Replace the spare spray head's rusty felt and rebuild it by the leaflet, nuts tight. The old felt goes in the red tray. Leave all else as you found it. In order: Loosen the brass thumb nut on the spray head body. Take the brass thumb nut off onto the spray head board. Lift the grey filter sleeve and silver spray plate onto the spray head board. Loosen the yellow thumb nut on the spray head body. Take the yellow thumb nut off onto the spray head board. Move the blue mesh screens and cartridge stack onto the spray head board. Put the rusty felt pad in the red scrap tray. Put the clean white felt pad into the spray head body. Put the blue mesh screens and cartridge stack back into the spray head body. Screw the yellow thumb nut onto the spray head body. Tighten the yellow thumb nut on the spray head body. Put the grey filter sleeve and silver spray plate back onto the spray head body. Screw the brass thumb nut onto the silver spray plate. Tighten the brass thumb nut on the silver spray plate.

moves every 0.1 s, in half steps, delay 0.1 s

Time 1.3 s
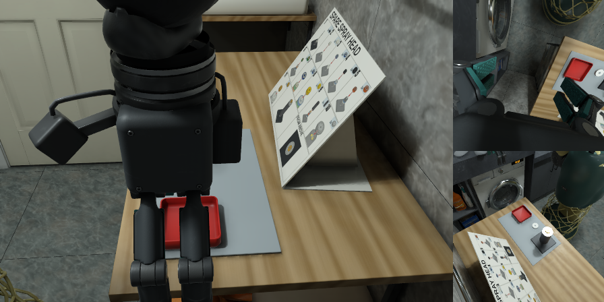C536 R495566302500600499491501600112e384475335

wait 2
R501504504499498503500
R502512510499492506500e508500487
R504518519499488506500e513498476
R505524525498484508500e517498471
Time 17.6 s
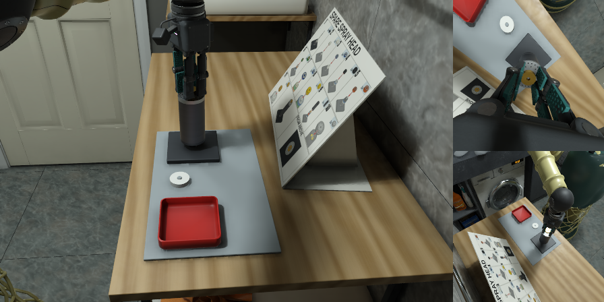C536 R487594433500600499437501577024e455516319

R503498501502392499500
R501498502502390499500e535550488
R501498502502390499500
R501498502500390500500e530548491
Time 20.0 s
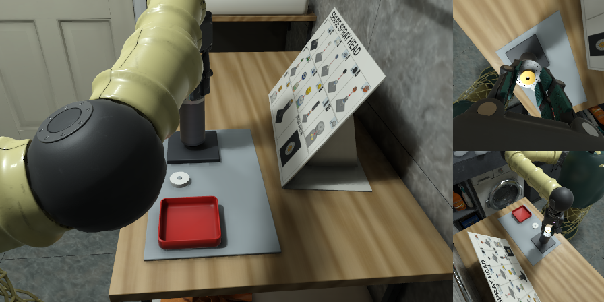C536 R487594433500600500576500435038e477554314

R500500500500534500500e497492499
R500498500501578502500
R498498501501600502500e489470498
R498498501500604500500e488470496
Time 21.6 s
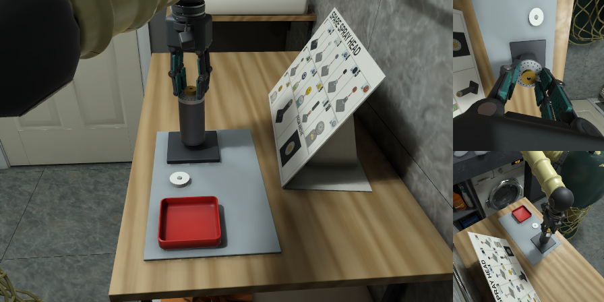C536 R487594433500600500407500536038e462525315

R498498501500608500500e463454516
R498498501498610501500
R500500500499612503500e458452520
R500498500500614500500e454452522
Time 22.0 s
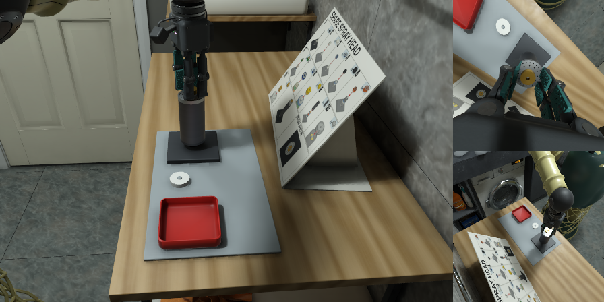C536 R487594433500600500465500594038e454515319

R500498500500614500500
R498500501500614500500e447452532
R498500501500616500500
R500500500500602500500e448462534
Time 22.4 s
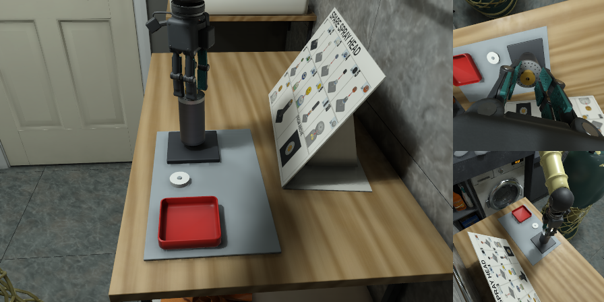C536 R487594433500600500549500587038e443504325

R500498500500582500500
R500500500500556500500
R500498500500536500500
R498498501500518500500
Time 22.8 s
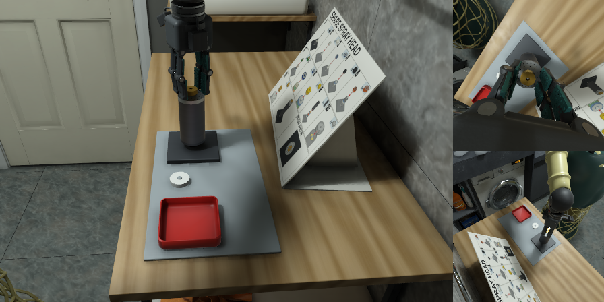C536 R487594433500600500587500549038e433498332

R500500500
hold
hold
R500500500500500500477
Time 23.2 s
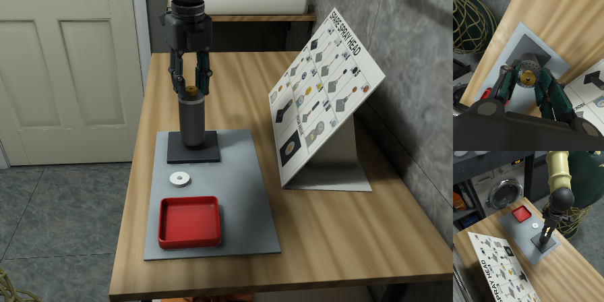C536 R487594433500600500590500544038e432497333

hold
hold
hold
hold
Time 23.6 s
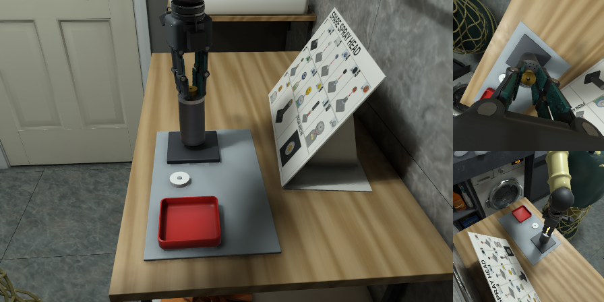C536 R487594433500600500590500544024e432497333

R500500500500472500500e522514482
R500498500500426500500
R502498499500398500500e558538457
R502498499500390500500
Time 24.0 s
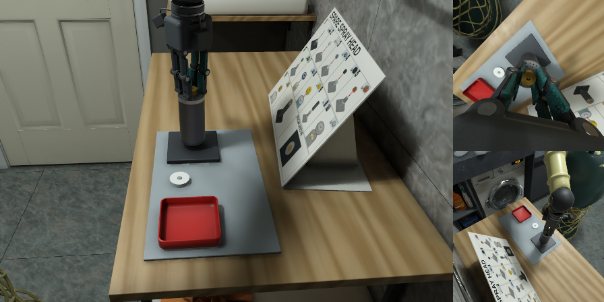C536 R487594433500600499568500573024e436499330

R502498499501392502500e559546462
R502498499501390502500
R503498501503390501500e553550468
R501498502502392499500e551552472
